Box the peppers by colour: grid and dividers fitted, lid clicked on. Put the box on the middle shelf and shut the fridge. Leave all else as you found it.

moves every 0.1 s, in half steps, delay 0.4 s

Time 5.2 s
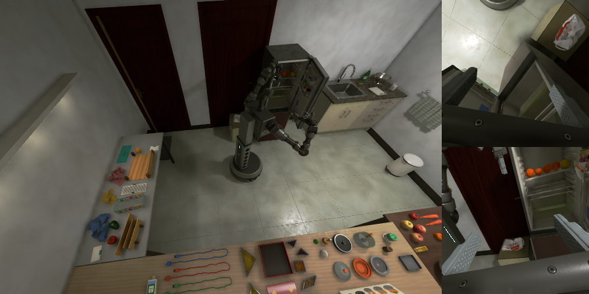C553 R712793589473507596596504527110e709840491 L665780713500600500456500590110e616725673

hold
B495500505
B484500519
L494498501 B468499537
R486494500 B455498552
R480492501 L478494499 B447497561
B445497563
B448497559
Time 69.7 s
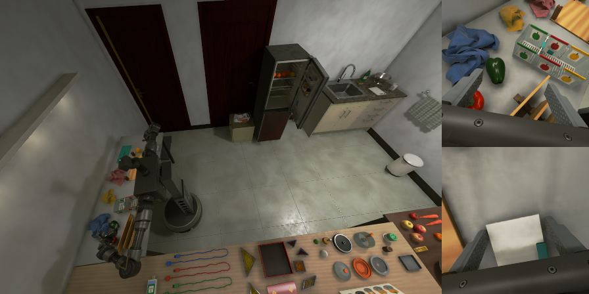C553 R245925573479598499496500600078e302812562 L249868313453561564581500559093e340819245

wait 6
R498502500
hold
hold
R500472500 L500498512496504499460
R500440498 L499494524494508499460
R499412496e551484501 L498490534490512497460
R498402488496502499500 L499488540485514496460
R497410462487510496500 L498488547483516496500
R494430436479516493500 L496488549483518496500
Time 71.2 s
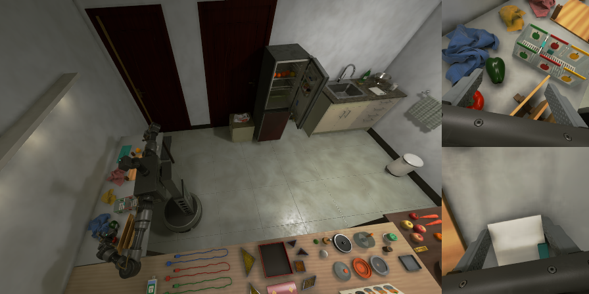C553 R245923573479598499496500600076e303812562 L249868314454562564581500558091e339819245

R490448421473520493500 L496486549483518496500
R489460413469522492500 L496486549483518496500e414490519
R490464409468522490500 L498486549483518496500
R490466407470522488500 L498486549482518498500
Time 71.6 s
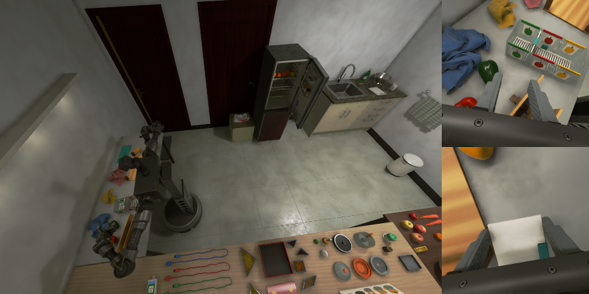C553 R245904569480598496499504600077e313808562 L249865322462569561587504550036e327821246

R490468407472522486500e482512502 L496486547482516498500
R490468407473522481500e474514501 L496486547482516498500e416466539
R490468409473520479500e468512500 L496486549484518500500e422452538
R492468408475520479500 L496486549484518500500e429444542
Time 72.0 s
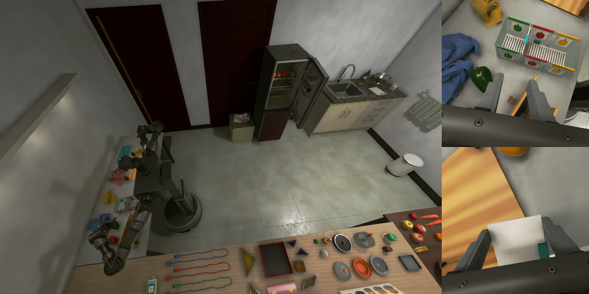C553 R243894551484596479515523596076e312807562 L248862332472577557593506537036e309820250

R492470408477520477500 L498486549484518500500e432442547
R492472410479518475500 L498484547482518500500e432440553
R492472408478518473500 L496484547482518502500e439436554
R492476410480518472500 L494486547484516502500e446436562
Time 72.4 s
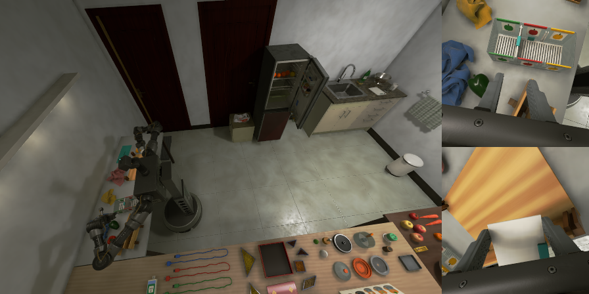C553 R241888534490593465532536588076e307809562 L247860341479584550596509526036e291813257

R493476412484516470500 L494484549484516502500e450432565
R493478412486514468500 L496484547484518504500e457432570
R493480412488514467500 L496484547484518504500e463432569
R493482412490514467500 L496484547484518504500e465440573
